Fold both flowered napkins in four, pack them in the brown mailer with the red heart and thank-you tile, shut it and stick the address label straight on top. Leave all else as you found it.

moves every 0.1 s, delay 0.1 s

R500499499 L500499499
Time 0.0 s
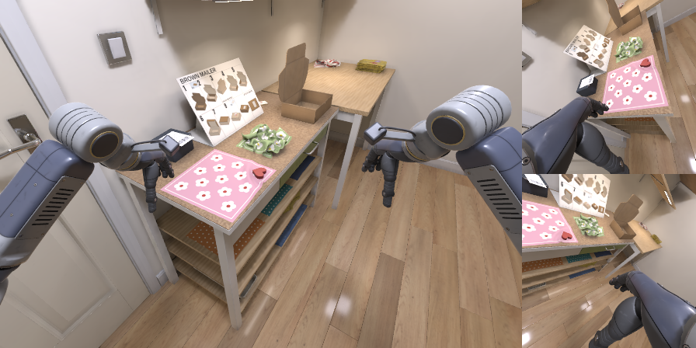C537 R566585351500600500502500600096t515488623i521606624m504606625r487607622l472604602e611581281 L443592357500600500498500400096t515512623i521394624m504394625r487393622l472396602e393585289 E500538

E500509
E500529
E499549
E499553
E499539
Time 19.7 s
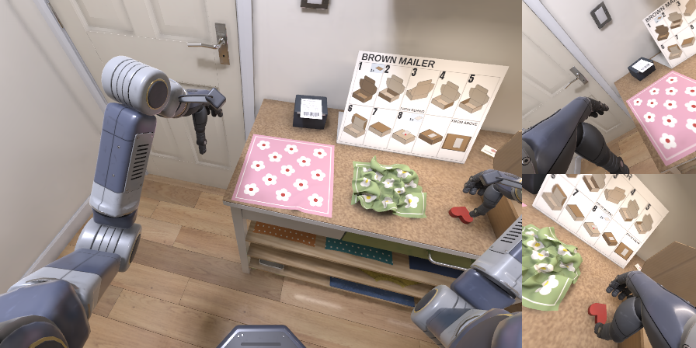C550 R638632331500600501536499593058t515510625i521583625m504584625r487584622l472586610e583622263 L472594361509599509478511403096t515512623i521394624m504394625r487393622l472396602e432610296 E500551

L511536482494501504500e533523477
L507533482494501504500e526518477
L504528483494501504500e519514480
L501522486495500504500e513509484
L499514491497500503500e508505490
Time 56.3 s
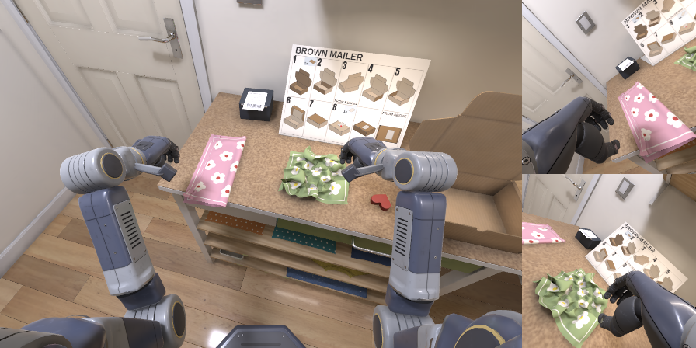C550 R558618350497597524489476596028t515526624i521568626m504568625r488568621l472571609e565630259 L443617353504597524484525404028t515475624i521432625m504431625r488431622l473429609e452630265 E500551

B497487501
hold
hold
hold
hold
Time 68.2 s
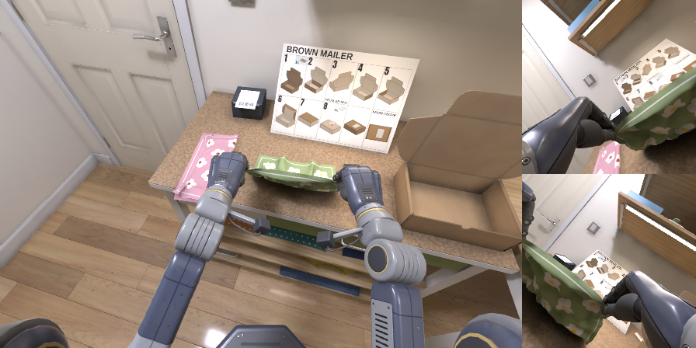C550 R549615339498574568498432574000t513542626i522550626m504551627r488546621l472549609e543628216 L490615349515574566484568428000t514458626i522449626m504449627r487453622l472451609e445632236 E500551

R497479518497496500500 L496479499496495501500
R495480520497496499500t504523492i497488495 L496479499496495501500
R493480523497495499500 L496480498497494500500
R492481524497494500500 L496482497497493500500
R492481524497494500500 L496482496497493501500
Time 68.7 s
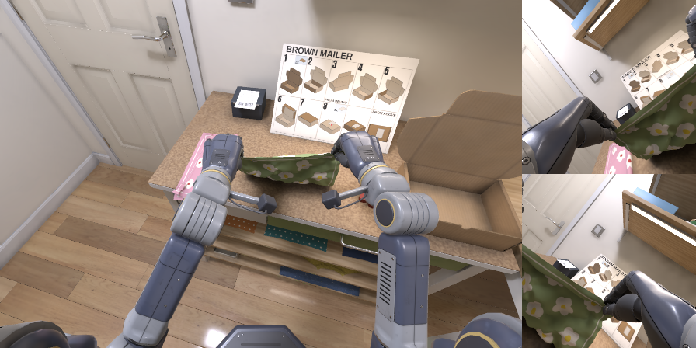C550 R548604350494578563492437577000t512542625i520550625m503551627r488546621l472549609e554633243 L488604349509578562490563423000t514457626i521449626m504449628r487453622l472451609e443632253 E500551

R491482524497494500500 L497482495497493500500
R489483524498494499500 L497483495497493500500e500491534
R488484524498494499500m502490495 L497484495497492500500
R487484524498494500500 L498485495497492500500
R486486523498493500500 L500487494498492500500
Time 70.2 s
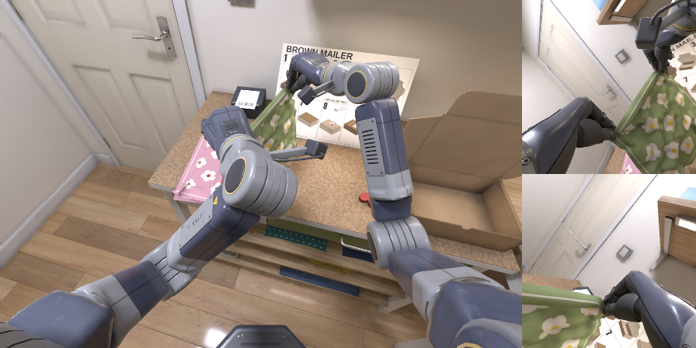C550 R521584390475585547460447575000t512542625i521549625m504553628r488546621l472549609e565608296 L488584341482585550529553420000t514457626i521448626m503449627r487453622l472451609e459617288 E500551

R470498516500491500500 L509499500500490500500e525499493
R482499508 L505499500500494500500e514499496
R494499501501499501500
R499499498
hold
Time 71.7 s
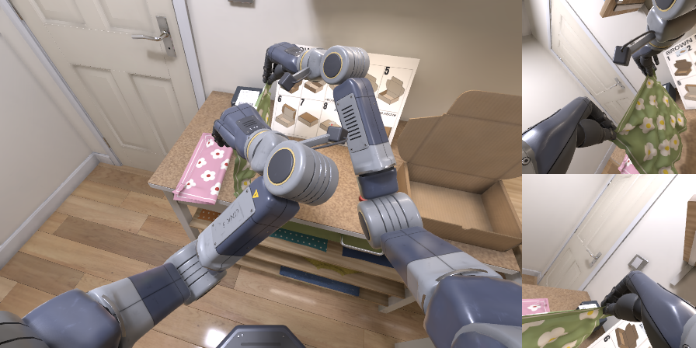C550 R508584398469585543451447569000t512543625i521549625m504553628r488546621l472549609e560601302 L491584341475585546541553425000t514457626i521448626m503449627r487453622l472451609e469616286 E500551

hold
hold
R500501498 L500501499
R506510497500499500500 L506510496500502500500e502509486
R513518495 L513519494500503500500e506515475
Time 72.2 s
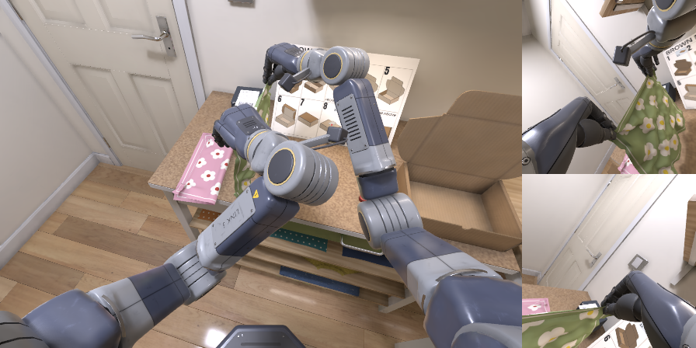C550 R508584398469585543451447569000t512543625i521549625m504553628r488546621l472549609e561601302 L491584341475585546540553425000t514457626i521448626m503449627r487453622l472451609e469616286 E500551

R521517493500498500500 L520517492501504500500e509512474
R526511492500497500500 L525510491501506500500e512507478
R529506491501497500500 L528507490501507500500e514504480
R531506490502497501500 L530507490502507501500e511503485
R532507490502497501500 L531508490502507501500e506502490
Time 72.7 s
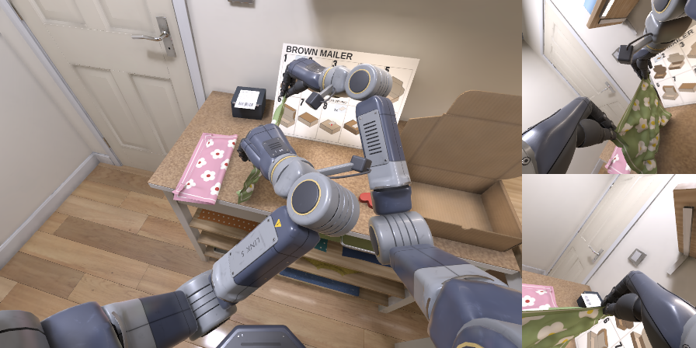C550 R521592394467584542448446566000t512543625i521549625m504553628r488546621l472549609e566607296 L504592337480584550532554422000t514457626i521448626m503449627r487453622l472451609e474621273 E500551

R531510491501497501500 L531510490502507501500
R531516491501497501500 L530515490502508500500
R531521490501497501500 L529520490502507500500
R530526491 L529526490500504500500
R528531492499500499500 L529530491499502499500
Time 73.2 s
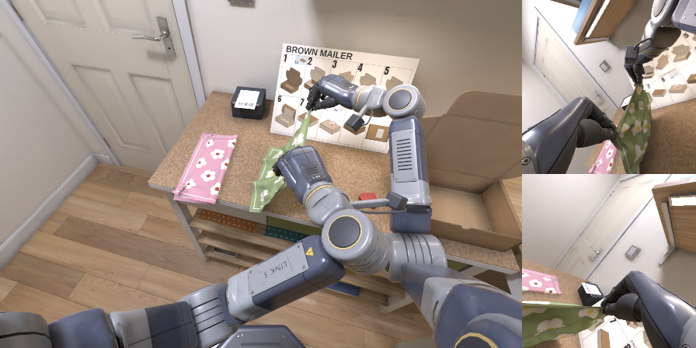C550 R539600389463582543446443562000t511543625i521548625m504553628r488546621l472549609e572613288 L522600332485582555521557421000t514457626i521449626m503449627r487453622l472451609e476623268 E500551

R526534492497500497500 L526533493496501498500
R524535493495500495500 L524535493494500498500
R521535494494500494500 L521535494493500498500
R518533495493500494500 L519534494491500497500
R514528495492500493500 L515529495490500497500
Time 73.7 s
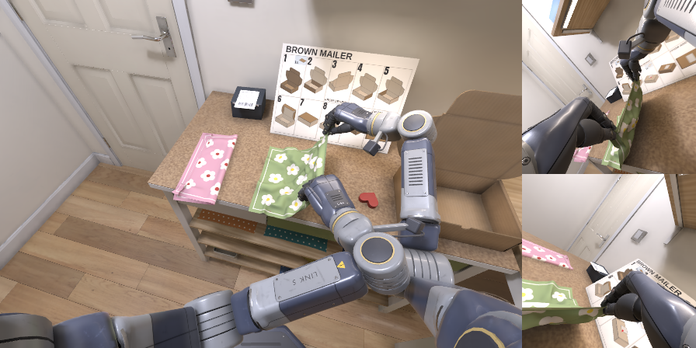C550 R553620385468588536442452566000t511543625i521548625m504553628r488546621l472549609e574617282 L536620328488588547522548415000t514457626i521449626m503449627r487453622l472451609e478622265 E500551

R510521497493500493500 L510522497490500497500
R505511498496500495500 L505511498
R501503499498500498500 L501502499498500499500
R499499499
hold
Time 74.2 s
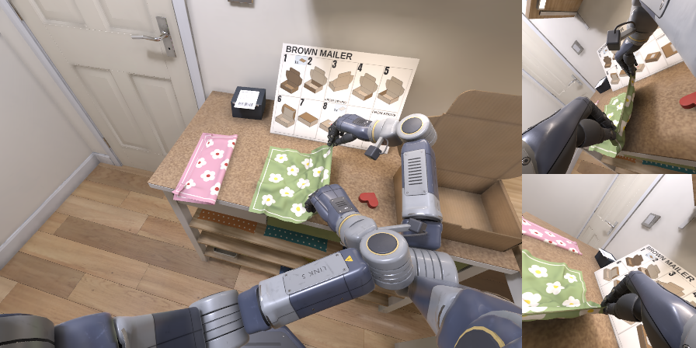C550 R557628383475593528439463570000t511543625i521548625m504553628r488546621l472549609e575616282 L540628326490593536524538410000t514457626i521448626m503449627r487453622l472451609e481621265 E500551

hold
hold
R498498499
L498499499
hold
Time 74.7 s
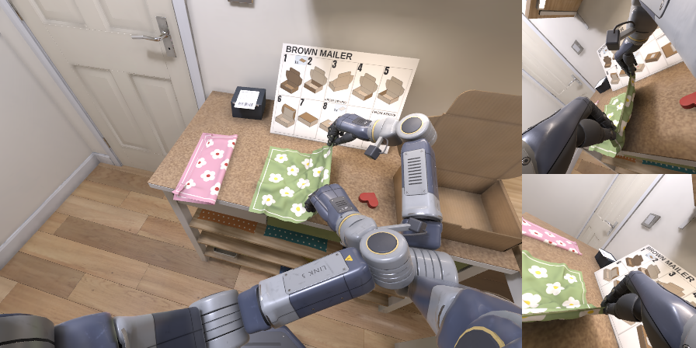C550 R557628383475593528439463570000t511543625i521548625m504554629r488546621l472549609e575616282 L540628327491593536524538410000t514457626i521448626m503449627r487453622l472451609e481621265 E500551

hold
hold
hold
hold
hold
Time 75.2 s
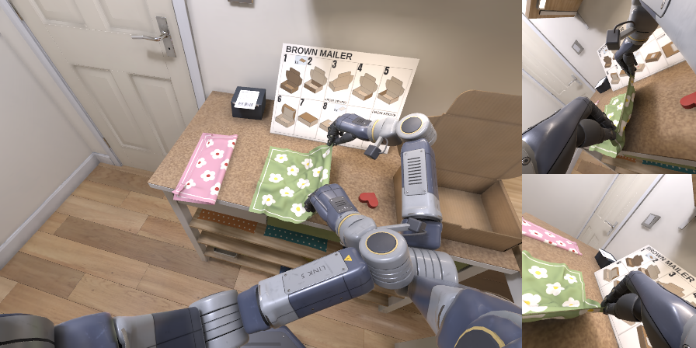C550 R557628383475593528439463570000t511543625i521548625m504553628r488546621l472549609e575616282 L540628327490593536524538410000t514457626i521448626m503449627r487453622l472451609e481621265 E500551

hold
hold
hold
hold
hold
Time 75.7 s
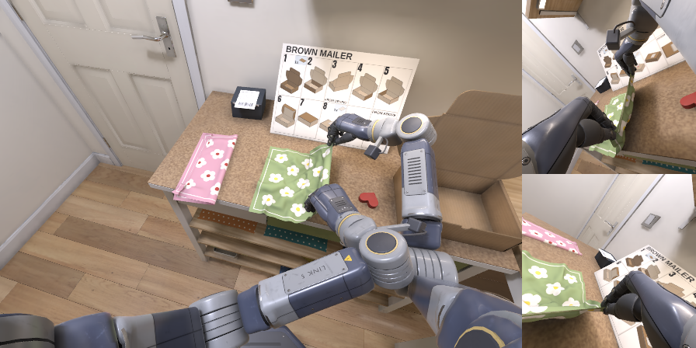C550 R557628383475593528439463570000t511543625i521548625m504554629r488546621l472549609e575616282 L540628327490593536524538410000t514457626i521448626m503449627r487453622l472451609e481621265 E500551

hold
hold
hold
hold
hold
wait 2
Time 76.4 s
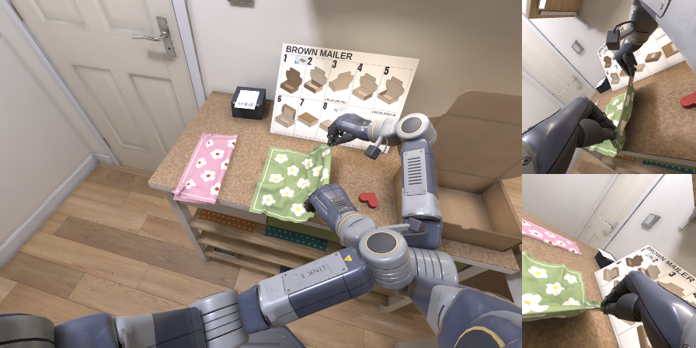C550 R557628383475593528439463570000t511543625i521548625m504554629r488546621l472549609e575616282 L540628327490593536524538410000t514457626i521448626m503449627r487453622l472451609e481621265 E500551

hold
hold
hold
hold
hold
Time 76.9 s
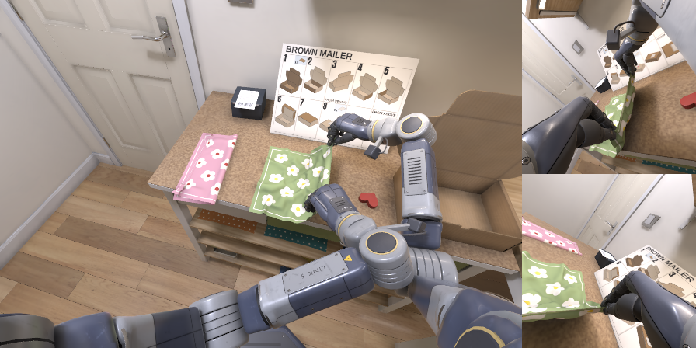C550 R557628383475593528439463570000t511543625i521548625m504553628r488546621l472549609e575616282 L540628327490593536524538410000t514457626i521448626m503449627r487453622l472451609e481621265 E500551

hold
hold
hold
hold
hold
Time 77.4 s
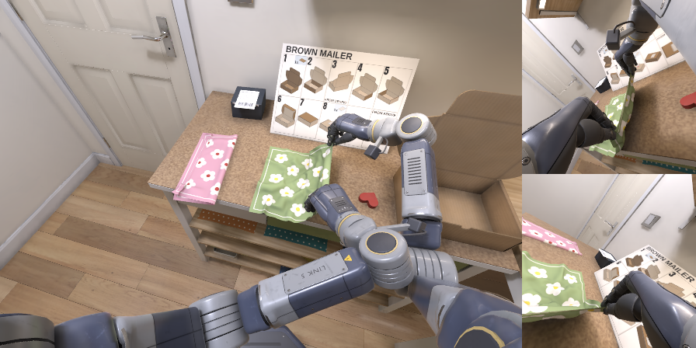C550 R557628383475593528439463570000t511543625i521548625m504554629r488546621l472549609e575616282 L540628327490593536524538410000t514457626i521448626m503449627r487453622l472451609e481621265 E500551

hold
hold
hold
hold
hold
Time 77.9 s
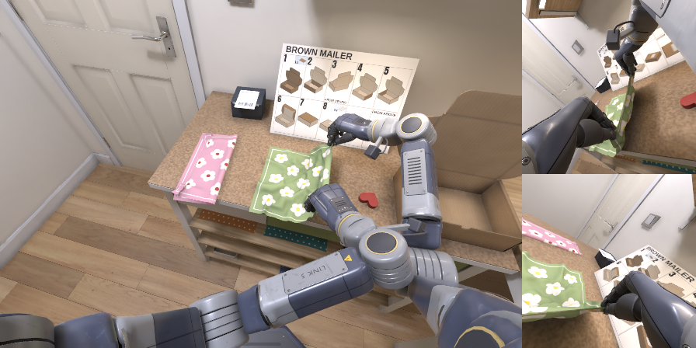C550 R557628383475593528439463570000t511543625i521548625m504554629r488546621l472549609e575616282 L540628327490593536524538410000t514457626i521448626m503449627r487453622l472451609e481621265 E500551

hold
hold
hold
R485497504496499496500 L486498504492498498500
R470496509492498492500 L471497510485495495500
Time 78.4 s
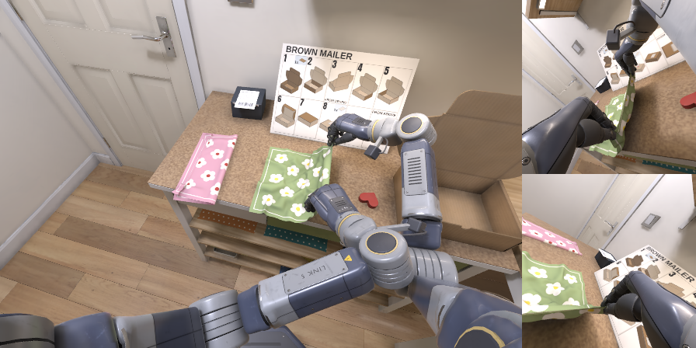C550 R557628383475593528439463570000t511543625i521547625m504554629r488546621l472549609e575616282 L540628327490593536524538410000t514457626i521448626m503449627r487453622l472451609e481621265 E500551

R459500513490498490500 L460500514483494494500
R454506515490499490500 L455507516483494494500
R451513515491499490500 L453513516484493494500
R452518514492498491500 L453518515485493494500
R455520513493498492500 L455520514487494494500
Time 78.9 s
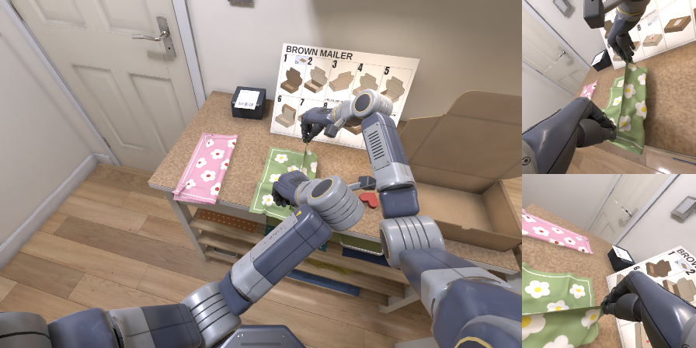C550 R536631390491599510433487573000t510544625i521547625m504554629r488546621l472549609e569607296 L520631334498600506536506407000t514457625i521448626m503449627r487453622l472451609e476623267 E500551

R460519513494498493500 L460520513488494494500
R468519509495498495500 L469521510490493495500
R477518506497499497500 L477520507492494496500
R487511503t506514495i500495498m501491495r499503500l500503500 L487512504t502485494i499510496m501505496r500498500l500498500
R494502502502500501500t505506498i500499500m500494496r499504501 L494503502501499501500t502493497i500506498m501503497r500497500l500497500
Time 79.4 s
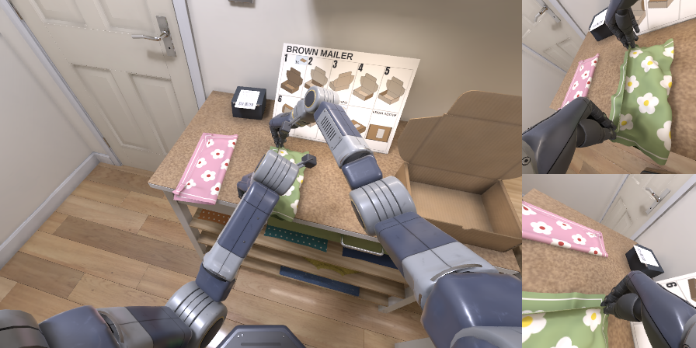C551 R519641396501600498429503571000t511544625i521548625m504554629r488546621l472549609e556594306 L502642339508599485545484412000t514457625i521448626m503449627r487453622l472451609e469625268 E500551

R498498501504500503500t504491500i500511501m500507499r500511501l500511500 L498499501504499502500t501508499i500493500m501492498r500486501l499486501
R498499500505500505500t505498500i500504501m500497497r500503501l500503500 L498498501506500503500t501501499i500501499m501500498r500496500l500496500
R497500500507500507500t506490499i500512499m501505496r500509500l500508500 L497500501509500505500t501510499i499491499m501492499r500492499l500491500
R496501500508499509500t502496499i500504499m501499497r500502500l500502500 L496501501511500507500t500504500i500497499m500498500r500499499l501499499
R492502500510500511500t500489499i500510499m500510499r500511500l500510500 L493502502513500507500t500512500i500489500m500489501r500491499l501490499
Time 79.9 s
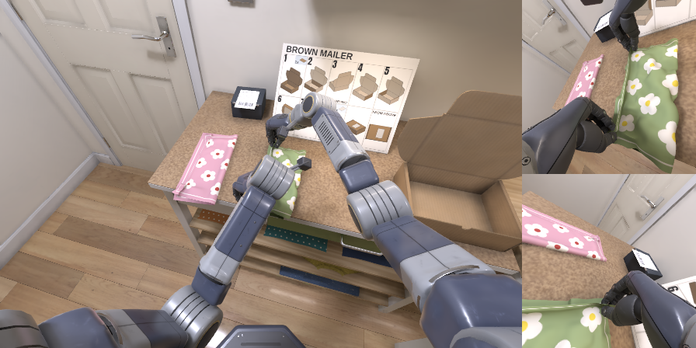C550 R515643398495600505429493571000t515539625i521554626m504555626r487554622l472556609e556598304 L499644342504600492548491412000t515460624i521446626m504445625r487445622l472443610e467626266 E500551

R489502501511500511500t499496500i500503500m500504501r500505500l500505500 L489503503514500507500t500504500i500497500m500496500r500496500l500496500
R488502502510500510500t499490501i500509501m500510501r500510500l500508500 L487503502512500507500t500509500i500491500m500491500r500490500l500491500
R487499502508500509500r500507500l500507500e498507494 L486500502510500506500m500494500l500494500
R489489501506500506500t500495500e500503497 L488489502507500504500
R492476501504500504500i500502500e501500500 L491476501505500503500
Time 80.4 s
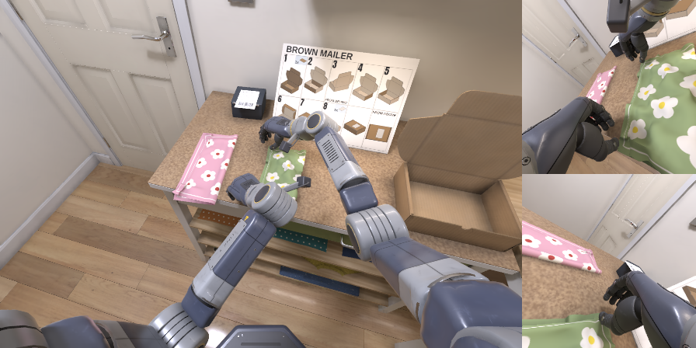C550 R509644401477595523433467567024t515527625i521566626m504566625r487567622l472567609e556607298 L493645345492598515547517413024t515472624i521434625m504434625r487433621l472431609e461630259 E500551

R493464498m500501500 L493464498l500499500
R496460493500501500500 L491460496
R510470483499505499500 L483471499500505500500
R526486472498510499500 L474486502500510500500
R534493467498512499500 L470492503501512500500
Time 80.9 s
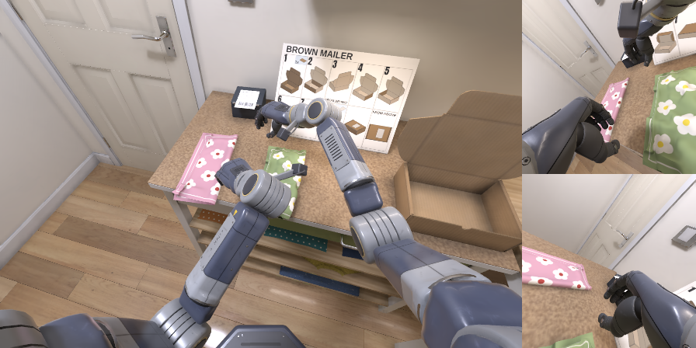C550 R508628398475593527436463568027t515526624i521568626m504568625r487569622l472570609e558609296 L487628345490597520544522413028t515474624i521432625m504432625r487431621l472429609e461629262 E500551

R534493467497512499500 L470492503501512500500
R534493467497513499500 L470493504501512500500
R535494468497513499500 L470493504500512500500
R535494468497512498500 L469493504500512500500
R535493468497512498500 L470493504501512500500
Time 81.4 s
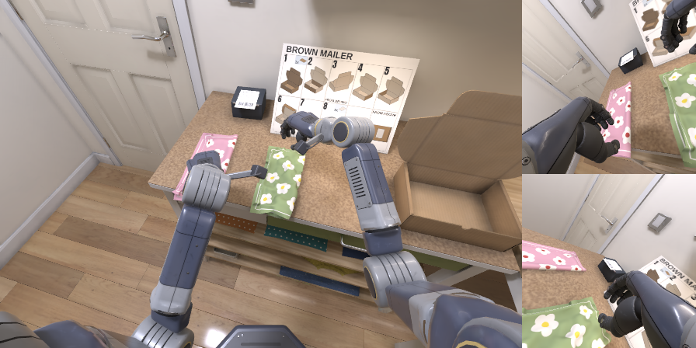C550 R526624380483594528454467583027t515526624i521568626m504568625r487569622l472570609e564621280 L470624348495597522522523405028t515474624i521432625m504432625r487431621l472429609e454631257 E500551

R534493467497512499500 L470493504501512500500
R534494467497512499500 L470492503501512500500
R535494468497512498500 L470492504501513500500
R535494468497512498500 L470493504500513501500
R535494468497513498500 L470493504500512501500
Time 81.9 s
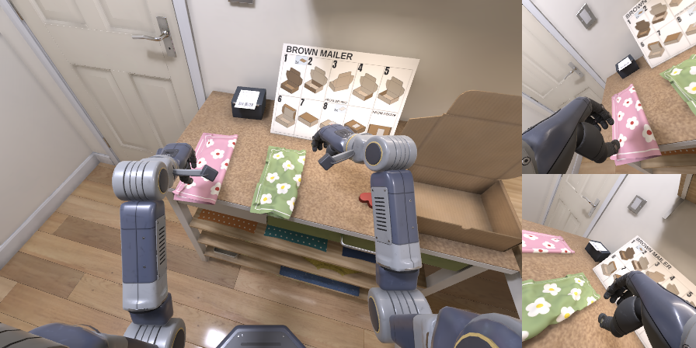C550 R545620362491596527474472592027t515526624i521568626m504568625r487569622l472570609e564628266 L454621351501597524500524403028t515474624i521432625m504432625r487431621l472429609e452631259 E500551

R533494470497512498500 L472493503501511500500
R520496481497507499500 L483495502501507500500
L495498500
hold
hold
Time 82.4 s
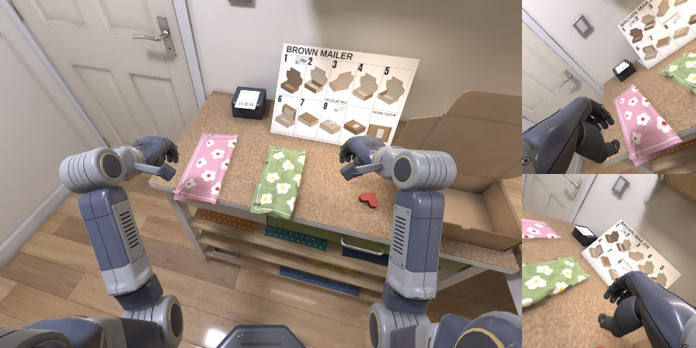C550 R558618350497597524489476596027t515526624i521568626m504568625r487569622l472570609e563630260 L443618353504597524484525404028t515474624i521432625m504432625r487431621l472429609e450630266 E500551

R500500499
hold
R501500499
R501500499 L501500499
hold
hold
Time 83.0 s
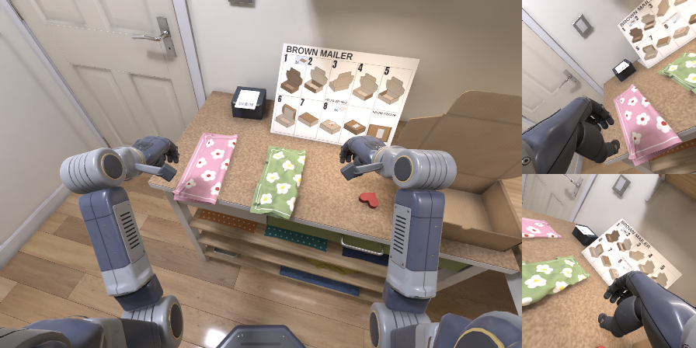C550 R558618350497597524489476596027t515526624i521568626m504568625r487569622l472570609e563630260 L443618353504597524484525404028t515474624i521432625m504432625r487431621l472429609e450630265 E500551

L500500499
hold
R500497499 L500497499
R500491499e501491499 L500491499e502491502
R500483499e501482499 L500483499e502482501
R500476498e501478501 L500476499500500500500e501478503
R500474498e502478504 L499474498e500478506
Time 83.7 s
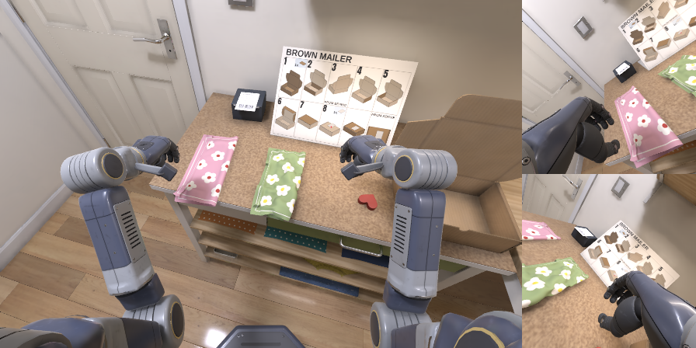C550 R558618350497597524489476596027t515526624i521568626m504568625r487569622l472570609e563630260 L444618353504597524484525404028t515474624i521432625m504432625r487431621l472429609e450630265 E500551

R500476499e501479503 L499476499e500479504
R500480500e500480500 L500480499e500480501
R500485499e498481496 L500485499e500481496
R500492499e498488494 L500492499e500488495
hold
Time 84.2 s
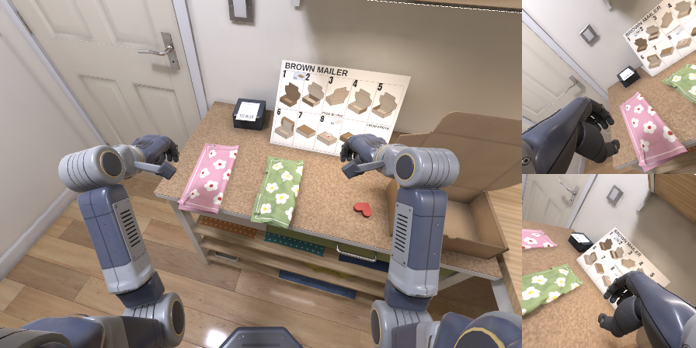C550 R558617350497597524489476596027t515526624i521568626m504568625r487569622l472570609e563630260 L443617353504597524484524404028t515474624i521432625m504432625r487431621l472429609e451629266 E500551

R500500499 L500500499
hold
hold
hold
B500505498
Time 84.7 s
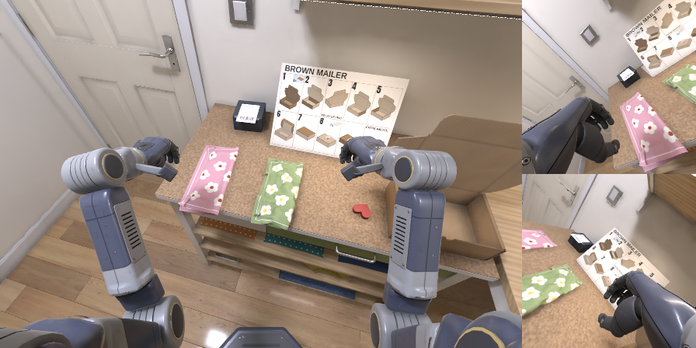C550 R559618350497597524489476597027t515526624i521568626m504568625r487569622l472570609e563630260 L443618353504597524484524404028t515474624i521432625m504432625r487431621l472429609e451630265 E500551

B500515493
B500526488
B501537483
B501546479
B501554475
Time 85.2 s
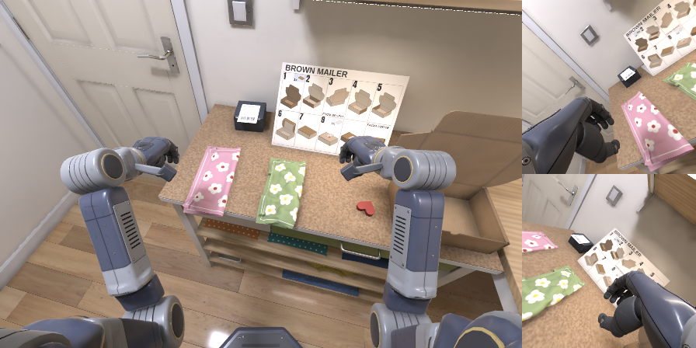C550 R558618350497597524489476596027t515526624i521568626m504568625r487569622l472570609e562630260 L443618353503597524484524404028t515474624i521432625m504432625r487431621l472429609e449630265 E500551

B502559473
B502563471
B502564470
B502564470
B502562471
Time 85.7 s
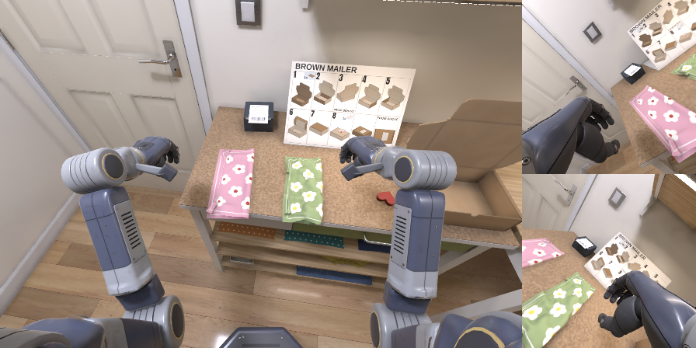C550 R558618350497597524489476596027t515526624i521568626m504568625r487569622l472570609e560630259 L443618353504597524484524404028t515474624i521432625m504432625r487431621l472429609e447630266 E500551

B502559473
B502553476
B501545479
B501535483
B501525488
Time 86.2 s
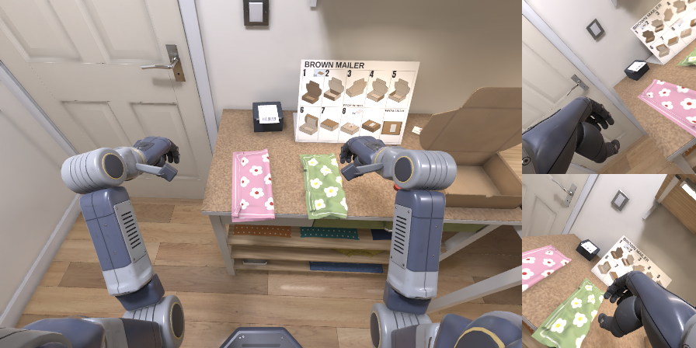C550 R559618350498597524489476596027t515526624i521568626m504568625r487569622l472570609e564630260 L444618353504597524484524404028t515474624i521432625m504432625r487431621l472429609e452630265 E500551

B500514493
hold
hold
hold
hold
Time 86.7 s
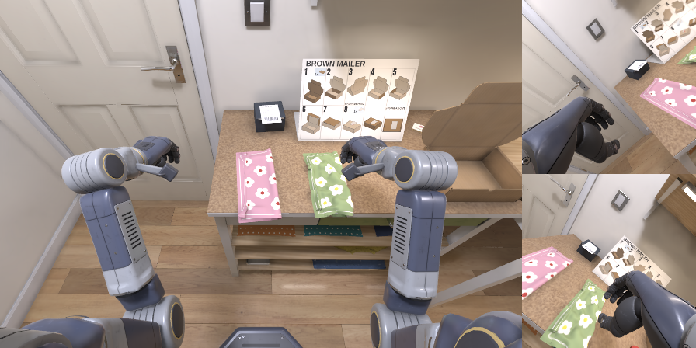C550 R559618350497597524489476596027t515526624i521568626m504568625r487569622l472570609e564630260 L444618353504597524484524404028t515474624i521432625m504432625r487431621l472429609e451630265 E500551

hold
hold
hold
hold
R485516492507497502500t500497500i500502500m500502500r500502500l501503500 L517515492506503498500t500503500i500498500m500498500r500497500l500497500
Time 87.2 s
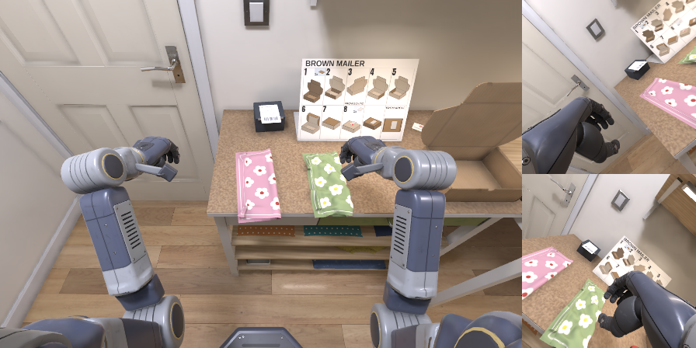C550 R559618350497597524489476596027t515526624i521568626m504568625r487569622l472570609e563630260 L444618353504597524484524404028t515474624i521432625m504432625r487431621l472429609e451630265 E500551

R468532485513495504500t500490500i500510500m500510500r500510500l501510500 L532532485513505496500t500510500i500490500m500490500r500490500l500490500
R461536480515494505500m500509500r500509500 L537537480516506496500i500491500m500491500
R462535480516493504500 L536536480516506496500
R462537482516493504500l500502500 L537537482515507495500
R464537485515494505500 L536537484515506495500
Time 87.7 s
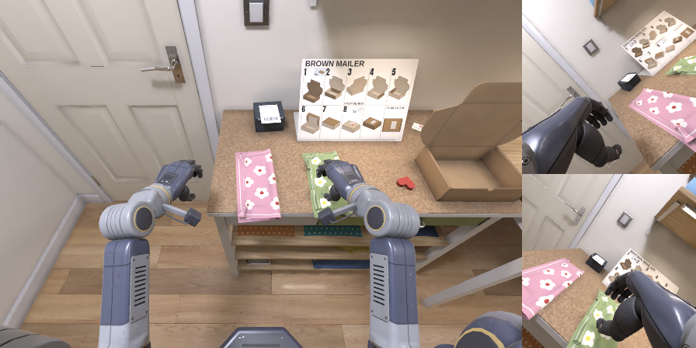C550 R543633345489590543482456588046t515517624i521577626m504577625r487578622l473580609e548632232 L459633347512590543478545413046t515483624i521423625m504423626r487422621l472420609e446632233 E500551

R471531487512496504500 L530530487513505496500
R478524489510497503500 L524523489510504497500
R479521490510497503500 L522520490509503497500
R481519491508497502500 L519519491508503497500
R486516493506497502500 L515517493507502498500
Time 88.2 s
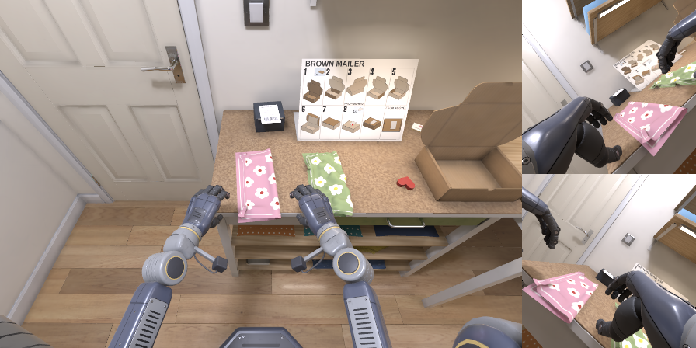C550 R526649339479577561479436574047t515516624i521578626m504578625r487578622l473581609e547627212 L475649340524577559475564427047t515484624i521422625m504422626r487421621l472419609e435627217 E500551

R488514494505497502500 L513514495506502499500
R488515494505498501500 L513512495505502499500
R487513494506498501500 L513512494505502498500
R487513495507498502500 L513515494506503498500
R483526497510496503500 L516526497510504497500e494504524
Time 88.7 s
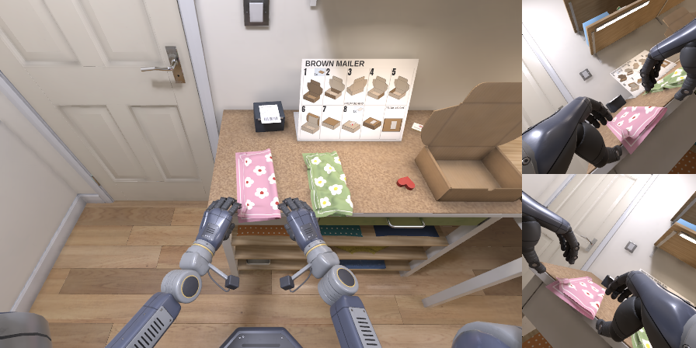C550 R519657336474570567477428566047t515516624i521578626m504578625r487578622l473581609e547626210 L483657337529569566475572436047t515484624i521422625m504422626r487421621l472419609e419624223 E500551

R480538502513495504500t500501500i500499500m500499500r500499500l500499500 L520537502513505496500t500499500r500501500l500501500
R489528514510497503500 L516529511509504497500i500501500m500501500
R498512523t500503500i500497500m500497500r500497500l500498500 L507513521503502499500t500497500i500503500m500503500r500503500l500503500
R500503524t500505500m500499500l500498500 L502502524t501495500i500502500m500502500
R500500519t500502500i500497500m500497500r500497500l500499500 L501499520t500498500i500502500m500503500l500503500
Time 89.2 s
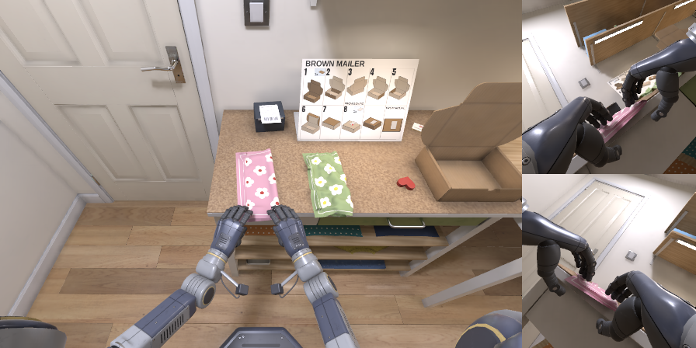C550 R512670341467557576478418552045t515517624i521577626m504577625r487577622l473579609e542630222 L490670341537557574475582449045t515483624i521423625m504423626r487422621l472421609e423628236 E500551

R500498510t500502500m500499500r500494500l500493500 L500498510t500498500m500501500r500506500l500506500
R499497502t500507499i500495499m500497499r500494500l500493500 L500497502t500493499i500504500m500503499r500506500l500506500
R499496498t500504500i500495500m500495500r500496500l500496500 L500497498t500496500i500504500m500505500l500504500
R499496496t500499500i500499500m500499500r500497500l500497500 L500497497t500496500i500504500m500505500r500504500l500503500
R500497497t500504500i500497500m500498500r500497500l500496500 L500497497t500497500i500504500m500504500
